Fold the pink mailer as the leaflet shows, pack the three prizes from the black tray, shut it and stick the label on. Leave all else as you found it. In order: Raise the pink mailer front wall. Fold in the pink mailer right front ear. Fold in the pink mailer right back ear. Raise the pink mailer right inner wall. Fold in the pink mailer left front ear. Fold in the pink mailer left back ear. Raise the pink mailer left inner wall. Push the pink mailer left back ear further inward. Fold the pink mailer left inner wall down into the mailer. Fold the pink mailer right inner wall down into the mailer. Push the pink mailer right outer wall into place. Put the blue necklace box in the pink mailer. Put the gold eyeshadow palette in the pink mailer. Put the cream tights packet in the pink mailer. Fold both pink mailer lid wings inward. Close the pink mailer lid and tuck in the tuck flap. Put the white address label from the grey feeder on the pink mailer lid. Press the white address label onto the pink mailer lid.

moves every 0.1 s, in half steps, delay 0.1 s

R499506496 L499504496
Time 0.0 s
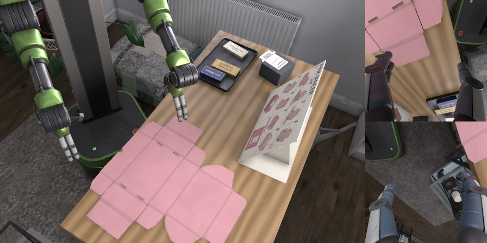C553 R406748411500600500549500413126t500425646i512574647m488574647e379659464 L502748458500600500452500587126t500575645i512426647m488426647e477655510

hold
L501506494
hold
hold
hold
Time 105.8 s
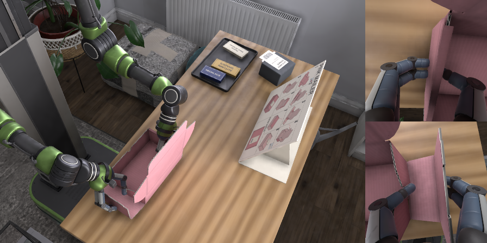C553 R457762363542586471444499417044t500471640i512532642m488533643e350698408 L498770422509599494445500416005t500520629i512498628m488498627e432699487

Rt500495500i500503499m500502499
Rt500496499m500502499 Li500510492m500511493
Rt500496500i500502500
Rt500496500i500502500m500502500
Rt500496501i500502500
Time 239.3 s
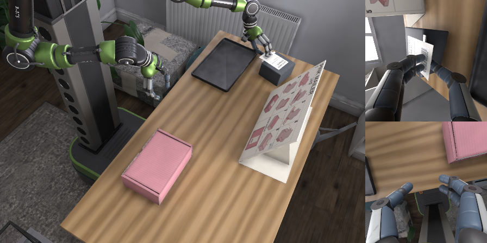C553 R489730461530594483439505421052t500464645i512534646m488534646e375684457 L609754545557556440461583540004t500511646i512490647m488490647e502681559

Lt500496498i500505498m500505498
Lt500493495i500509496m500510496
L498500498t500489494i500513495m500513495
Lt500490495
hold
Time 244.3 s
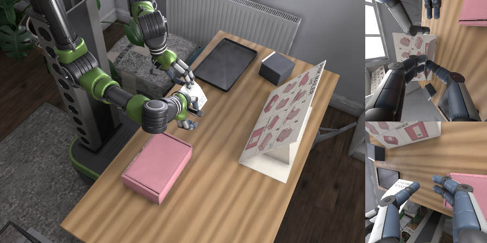C553 R519716419543585530468545417025t500478645i512520647m488520647e424688443 L514703445571559460449581529000t500506644i512494646m488494646e465689540

R495502497 L497502496
R495502497
R495502497
hold
Lt500494498
hold
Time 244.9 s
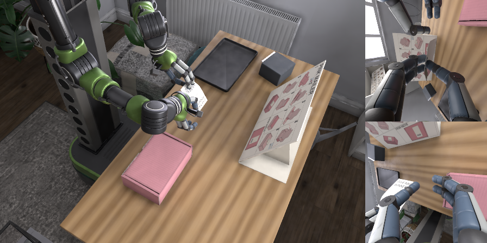C553 R519716418543585530468545417025t500478645i512520647m488520647e424688443 L514704445570559460449581529000t500506644i512494646m488494646e465689539

hold
B500497500
B500489500
B500477500
B500465500
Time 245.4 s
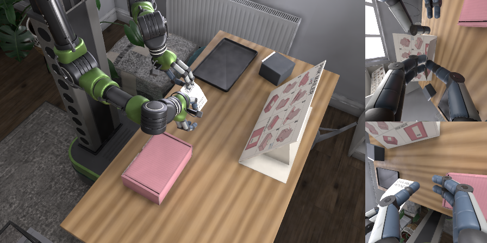C553 R518716416543585529467545417025t500478645i512520647m488520647e421688438 L513703442570559460449581529000t500507644i512494646m488494646e463689535

B500457500
B500451500
B500447500
B500445501
B500446501
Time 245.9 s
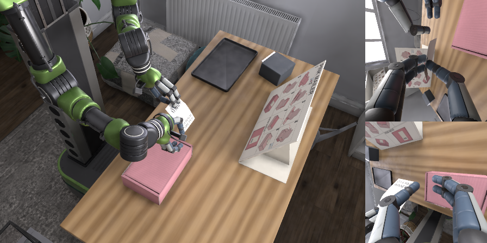C553 R505716394543585530468546417025t500478645i512520647m488520647e411688420 L500704421570559460449581529000t500507644i512494646m488494646e452689516

B500449500
B500455500
B500463500
B500474500
B500486500
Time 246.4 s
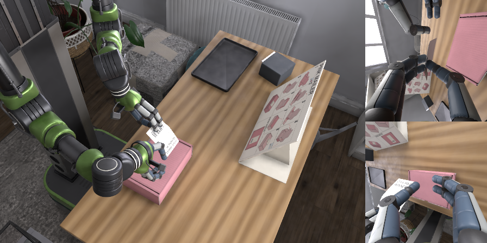C553 R492716371543585530468546417025t500478645i512520647m488520647e398688397 L487704398571559460449581530000t500507644i512494646m488494646e439689494

R503500510
hold
hold
hold
hold
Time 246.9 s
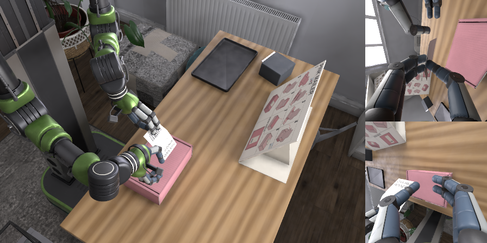C553 R492716370543585530468545417025t500478645i512520647m488520647e396688394 L487704396570559460449581529000t500507644i512494646m488494646e437689491

hold
hold
hold
hold
R501532504 L499532504
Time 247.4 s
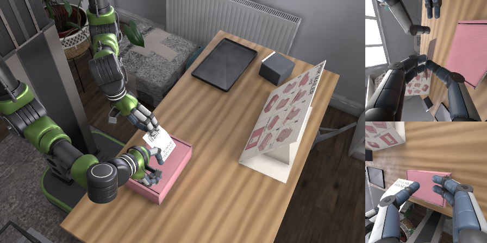C553 R491716369543585530468546417025t500478645i512520647m488520647e396688394 L486704395571559460449581529000t500507644i512494646m488494646e437689491

R498564500 L498564500
R498588500 L496588499
R498592498 L498592498
R498594500 L498594498
R498588500498502500500 L496588501498500502500
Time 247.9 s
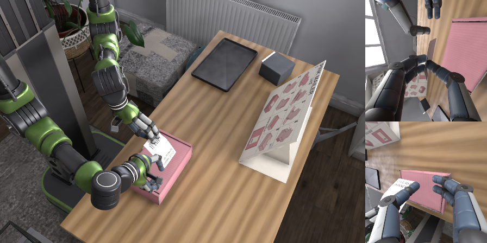C553 R491729369543585530468546417025t500478645i512520647m488520647e396688394 L486716395571558460449581529000t500507644i512494646m488494646e437690494

R498562500 L496562503
hold
R498508502
hold
hold
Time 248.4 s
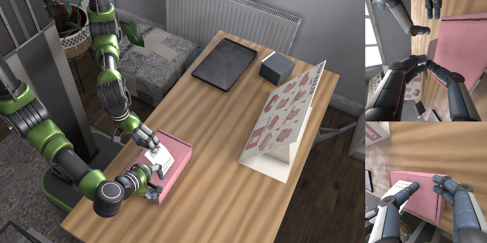C553 R491741368543585529467545417025t500478645i512520647m488520647e397688393 L486728395570559460449581529000t500507644i512494646m488494646e436690496

hold
hold
R500500502 L500502502m500511495
R501500504 L501500504
hold
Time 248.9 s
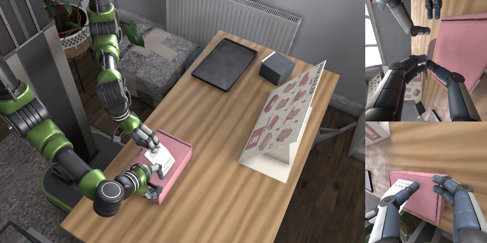C553 R491741369543585529467545417025t500478645i512520647m488520647e397688394 L486728395570559460448581529000t500507644i512494646m488494646e436690496

R501500504
hold
L500502502
hold
L498508502
L496524501
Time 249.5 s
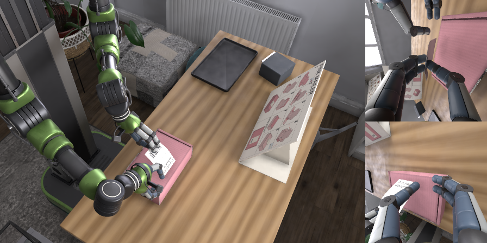C553 R491741369543585529467545417025t500478645i512520647m488520647e397688394 L486728395570559460448581529000t500507644i512494646m488494646e436690496

L494538501500500498500
L492546501
R504502514 L486548504
R514502540 L477550511500502500500
R522504566 L470550518
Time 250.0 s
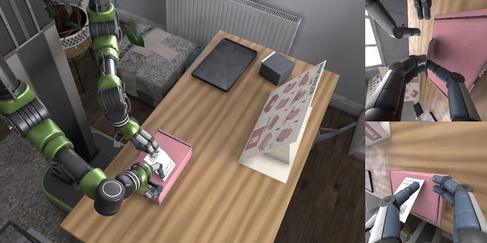C553 R492741370543585529467545417025t500478645i512520647m488520647e397688394 L484736395571558460449581529000t500507644i512494646m488494646e436690497

R526504581 L469550521
R526506583 L472546518
R528506583 L478542513
R522514570502500500500 L485534510
R513528545 L491522505
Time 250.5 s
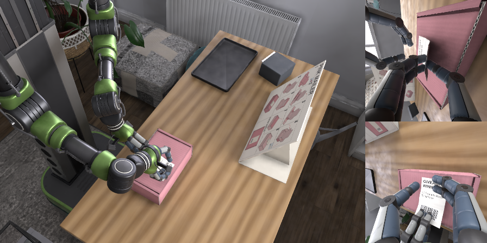C553 R498742387543586529467545417025t500478645i512520647m488520647e395689399 L479746398571558460449581529000t500507644i512494646m488494646e435690500

R501538520
R497538505
R498528500
R498516500
hold
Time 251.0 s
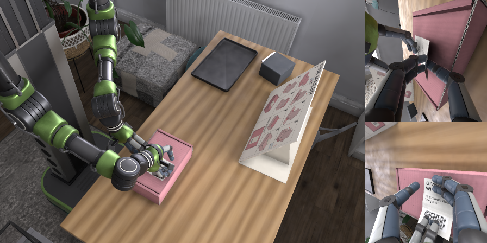C553 R499748391543585530467546417024t500478645i512520647m488519646e395689400 L478748399570558460449581529000t500507644i512494646m488494646e435690501

hold
R498506502 L500498500t500495498i500508496m500508496
Rm500503501 L502496500t500498500i500503499m500503499
R498506502 L504494499t500501500i500499500m500499500
Rm500504502 L504494497t500502500i500498500m500498500
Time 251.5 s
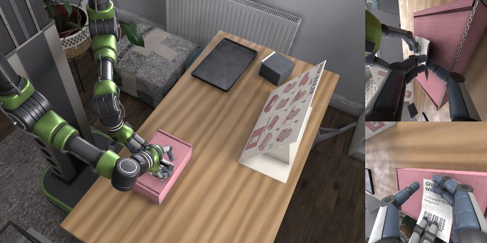C553 R499749391543585530467545417024t500478645i512520647m488518646e395689400 L478748399570558460449581529000t500507645i512494646m488494646e435690501

Rm500505502 L504496499t500503500i500497500m500497500
Rm500506502 L500498502t500505500i500496500m500496500
L487498508t500508500i500494500m500493500
R499502504m500507502 L470496518t500508500i500494500
R495488505m500507503 L453490527t500507501
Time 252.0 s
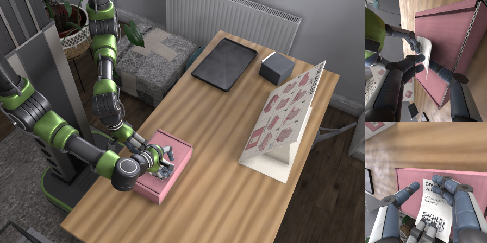C553 R499749391543585530467545417024t500478645i512520647m488518646e395689400 L478747399570558460449581529009t500514645i512489646m488488646e435690501

R487474510m500508503 L442482535t500502501
R465476521 L427468543t500499501
R448488530m500499499 L416454549m500499500
R450514530m500496498 L407440552
R466532519 L409436552
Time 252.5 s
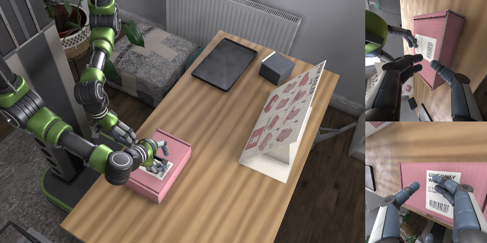C553 R492746395543585529467545417026t500478645i512520647m488523647e387690404 L461738409570558459449581529014t500517646i512485646m488485646e435690512

R485532508 L437452538
R494516503
R494490503
R487474508
R467472521m500501501
